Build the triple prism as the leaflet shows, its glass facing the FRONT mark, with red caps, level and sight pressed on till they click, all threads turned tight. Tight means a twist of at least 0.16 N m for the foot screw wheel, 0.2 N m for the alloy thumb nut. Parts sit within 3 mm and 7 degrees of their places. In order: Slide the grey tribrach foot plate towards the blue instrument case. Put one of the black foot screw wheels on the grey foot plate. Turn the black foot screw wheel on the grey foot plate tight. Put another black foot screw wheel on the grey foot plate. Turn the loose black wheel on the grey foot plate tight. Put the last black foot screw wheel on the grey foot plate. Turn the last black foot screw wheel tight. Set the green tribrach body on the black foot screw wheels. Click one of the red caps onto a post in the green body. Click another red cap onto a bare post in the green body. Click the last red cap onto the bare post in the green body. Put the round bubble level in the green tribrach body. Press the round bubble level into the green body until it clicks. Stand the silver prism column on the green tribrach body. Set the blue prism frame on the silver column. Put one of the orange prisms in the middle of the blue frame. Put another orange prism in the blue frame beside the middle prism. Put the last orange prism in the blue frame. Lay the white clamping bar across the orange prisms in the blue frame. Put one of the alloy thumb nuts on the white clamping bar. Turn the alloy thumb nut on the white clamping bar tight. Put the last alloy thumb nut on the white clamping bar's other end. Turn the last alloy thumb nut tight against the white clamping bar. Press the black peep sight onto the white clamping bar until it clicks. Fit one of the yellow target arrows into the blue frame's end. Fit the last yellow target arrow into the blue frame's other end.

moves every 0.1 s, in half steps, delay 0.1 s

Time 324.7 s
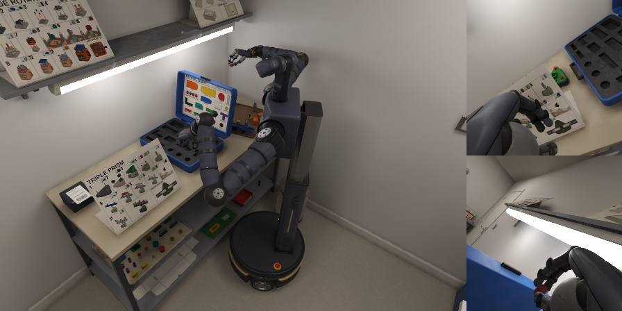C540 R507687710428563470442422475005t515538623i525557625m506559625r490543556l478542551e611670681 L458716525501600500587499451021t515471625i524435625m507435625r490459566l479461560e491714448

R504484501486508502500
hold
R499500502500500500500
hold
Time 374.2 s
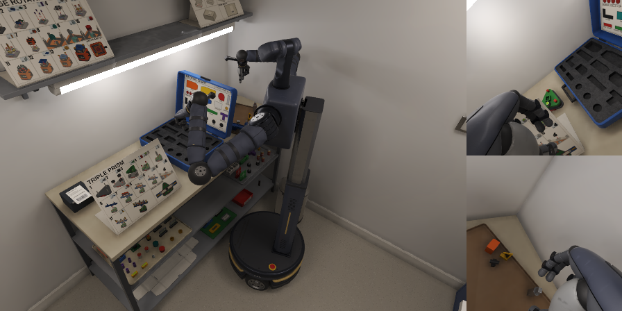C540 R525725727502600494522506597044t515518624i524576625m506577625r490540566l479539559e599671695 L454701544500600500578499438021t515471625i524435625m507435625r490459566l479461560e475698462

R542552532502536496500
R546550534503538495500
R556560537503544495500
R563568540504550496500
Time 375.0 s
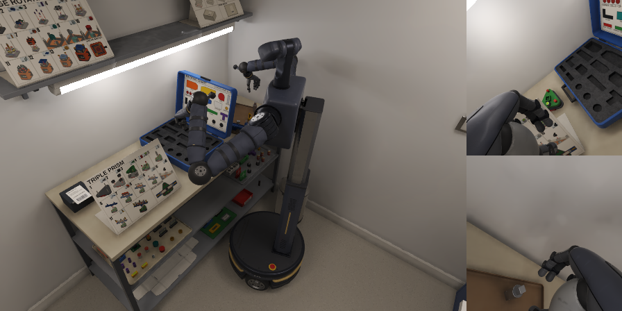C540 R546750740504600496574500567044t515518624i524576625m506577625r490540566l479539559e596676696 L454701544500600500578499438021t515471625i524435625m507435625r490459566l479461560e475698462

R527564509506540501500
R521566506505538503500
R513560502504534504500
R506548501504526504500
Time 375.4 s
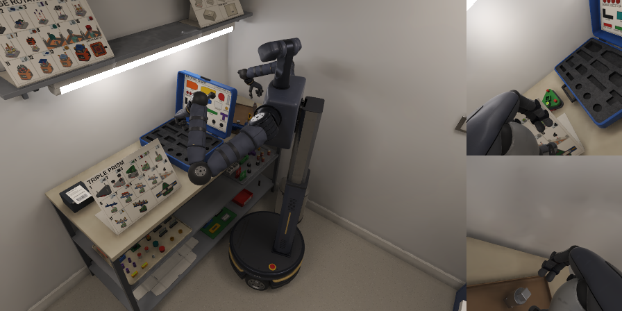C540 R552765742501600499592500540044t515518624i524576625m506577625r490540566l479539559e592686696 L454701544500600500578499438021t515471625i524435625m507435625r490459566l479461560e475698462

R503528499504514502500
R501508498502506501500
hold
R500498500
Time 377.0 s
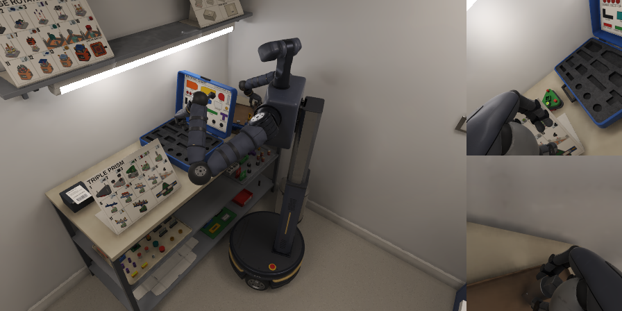C540 R552786743500600500595500532023t516530623i524568625m506568625r490540564l479539558e586699694 L454701544500600500578499438021t515471625i524435625m507435625r490459566l479461560e475698462

Rt503530488i498481494m499483494r500500497l500500498
Rt505538482i497479493m499481492r500500497l501500497
R500496500t505538482r500500497
R498482499499496497500m500482492r500500497l501501498
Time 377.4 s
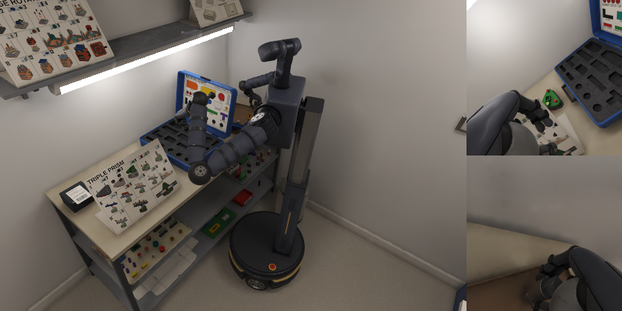C540 R552786743500600500595500532021t515530623i524565625m506566624r490540562l479539556e586700694 L454701544500600500578499438021t515471625i524435625m507435625r490459566l479461560e475698462

R495464502498490495500t504535484i497481493m500483493l500500498
R482450505499482493500t504531487i497482494m500484494r500500497l500500498
R464440505502472492500t503529489i497484495m499485494r500501497l500500498
R440436504504464496500t503526491i497485496m499487495l500501498
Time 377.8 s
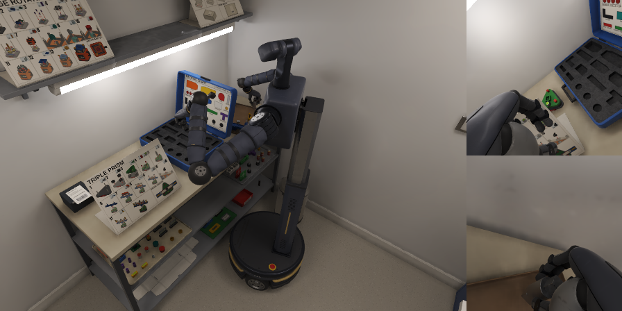C540 R548776743505600500589496545021t515530624i524566625m506566625r490540559l479540554e586696695 L454701544500600500578499438021t515471625i524435625m507435625r490459566l479461560e475698462

R417434506507458499500t503524492i498486496r500501498l500501498e487486505
R403436503507452504500t502522492i498487496m500489496r500501498e479490505
R399440497507452504500t502520493i498489496m500490496l500501499e480492504
R414448493507460504500t502519494i498490497m500491497r499501499l500501499e481500502
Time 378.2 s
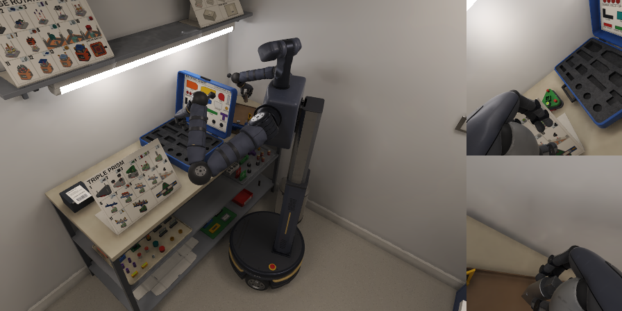C540 R531764744503600506573494568022t515529624i524565625m506566625r490541557l478541552e584694696 L454701544500600500578499438021t515471625i524435625m507435625r490459566l479461560e475698462

R431456490507466504500r499502499e486500502
R438456485506466501500
R436448481507464499500t502520494i498489497
R431436472509458500500t502521493m500490496
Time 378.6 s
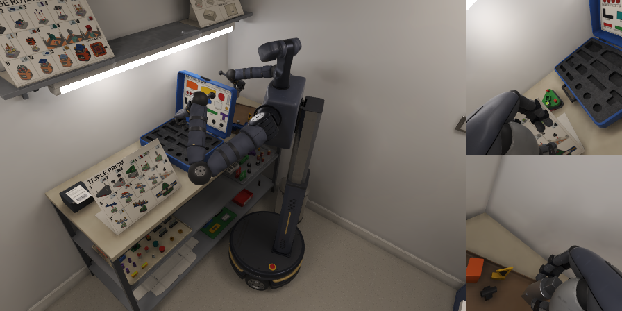C540 R514752742500599512549490587022t515529624i524566625m506566625r490543556l478542551e579694696 L454701544500600500578499438021t515471625i524435625m507435625r490459566l479461560e475698462

R429428467510454498500
R444434468510460498500
R461448474507470499500
R473452478506476501500t502522492i498488496
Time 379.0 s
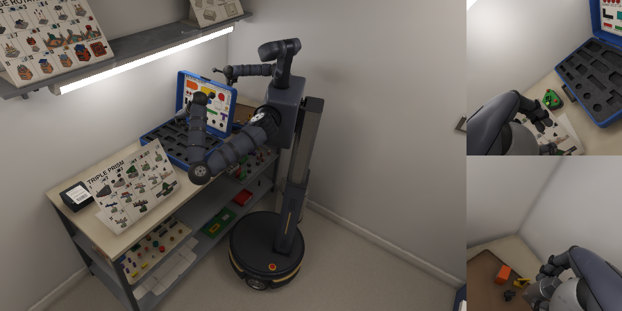C540 R502740736497598518524484596022t515529624i524566625m506566625r490543556l478542551e578692696 L454701544501600500578499438021t515471625i524435625m507435625r490459566l479461560e475698462

R476448477507476499500
R478446473507476499500
R479444470507476499500t503523492m500489496
R484438465507474499500
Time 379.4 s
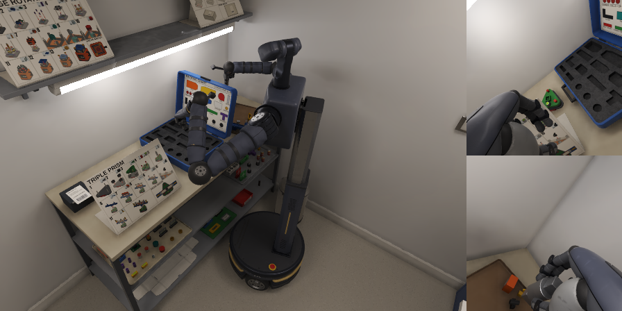C540 R497728730494597522505478597022t515529624i524566625m506566625r490543556l478542551e579689697 L454701544500600500578499438021t515471625i524435625m507435625r490459566l479461560e475698462

R486430462508472502500
R487414454510468503500
R493402443513464502500
R499390435513464504500
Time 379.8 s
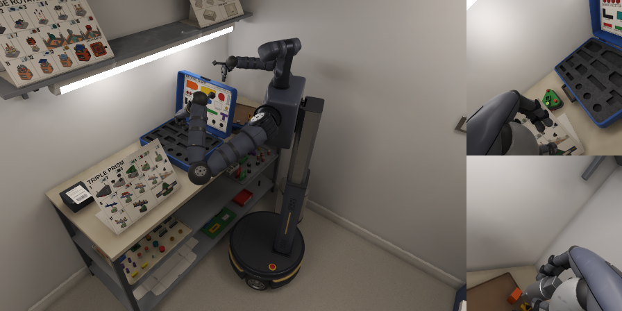C540 R494710720487595528482470594022t515529624i524566625m506566625r490543556l478542551e583684697 L454701544501600500578499438021t515471625i524435625m507435625r490459566l479461560e475698462

R508386430514464507500
R515390429514466507500
R520400432513468506500
R520424447511476505500
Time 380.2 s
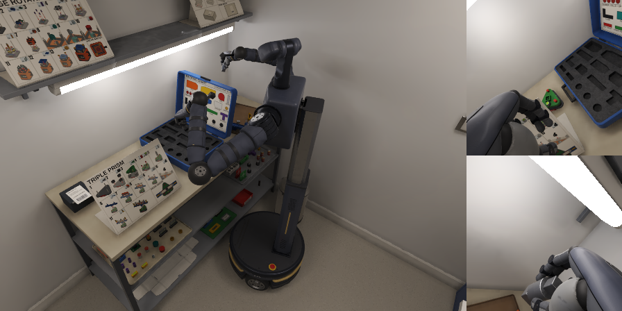C540 R496686706475591533461459583022t515529624i524566625m506566625r490543556l478542551e590677697 L454701544501600500578499438021t515471625i524435625m507435625r490459566l479461560e475698462

R517448466507484504500
R509476482504492502500
hold
hold
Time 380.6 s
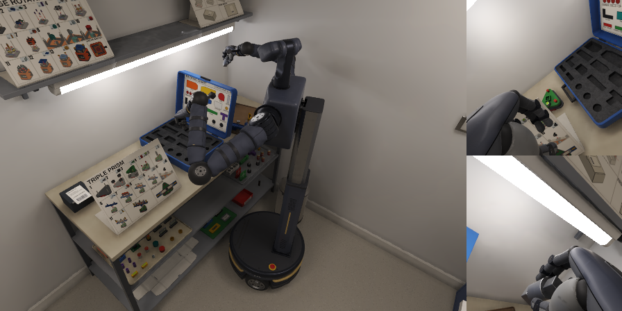C540 R498680701471589535456455578022t515529624i524566625m506566625r490543556l478542551e593675696 L454701544500600500578499438021t515471625i524435625m507435625r490459566l479461560e475698462

hold
R500498500
B500500505
B500500515
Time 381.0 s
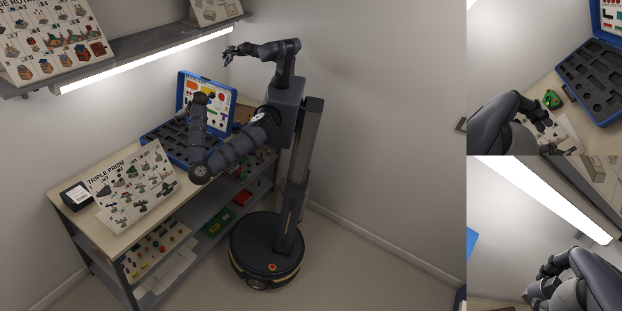C540 R497680701471589535456455578022t515529624i524566625m506566625r490543556l478542551e592675697 L454701544500600500578499438021t515471625i524435625m507435625r490459566l479461560e475698462

B500500527
R497500496 B500500538
L498500495 B500500548
R498498496 B500500556
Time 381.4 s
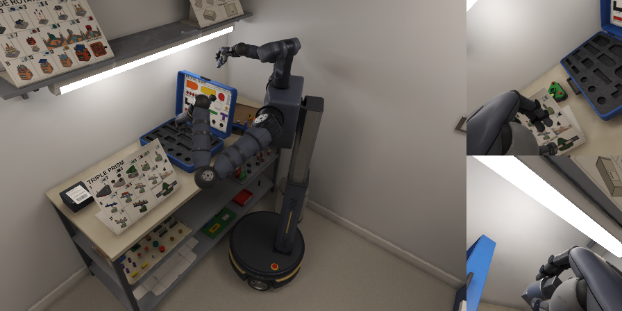C540 R482680692467589531448455573022t515529624i524566625m506566625r490543556l478542551e577675698 L456701531500600500584499446021t515471625i524435625m507435625r490459566l479461560e486698452

B500500563
R500498497t501523492 B500500570
L501500498 B500500575
B500500578
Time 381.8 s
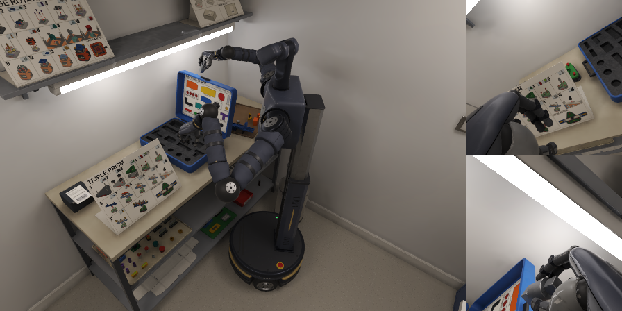C540 R457680671462589524434455561022t515529624i524565625m506566625r490543556l478542551e548675695 L464701507501600500594499465021t515471625i524435625m507435625r490459566l479461560e509698436

B500500580
R501498499 B500500581
B500500579
L503500500 B500500576
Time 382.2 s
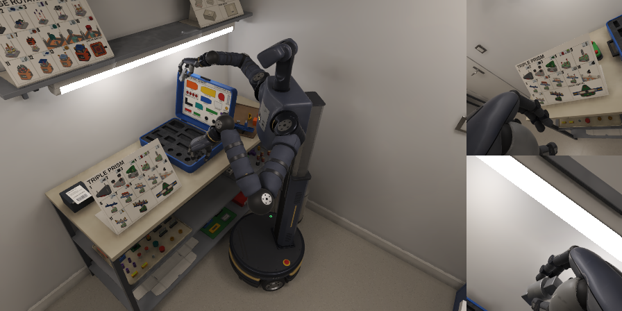C540 R433680639457589514422455543022t515529624i524565625m506566625r490543556l478542551e516675685 L478701483501600500599499488021t515471625i524435625m507435625r490459566l479461560e540698425

B500500572
B500500567
B500500559
B500500551
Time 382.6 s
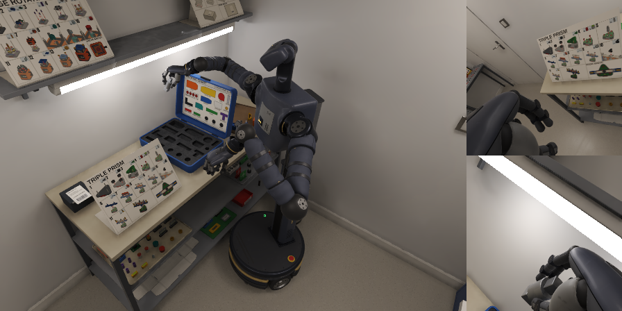C540 R419680610455589506415455527022t515529624i524565625m506566625r490543556l478542551e491675671 L495701465500600500600499508021t515471625i524435625m507435625r490459566l479461560e567698420

R501498504 B500500541
L499498503 B500500531
R501500504t503522492 B500500520
B500500510
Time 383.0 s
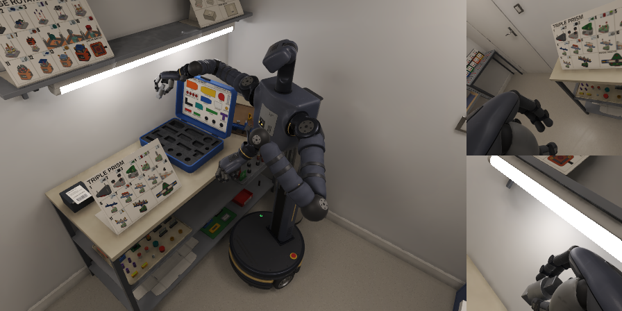C540 R415680594455589501412455518022t515529624i524565625m506566625r490543556l478542551e481675663 L505701458500600500598500518021t515471625i524435625m507435625r490459566l479461560e580698421

R501500504 L499500502
hold
hold
hold
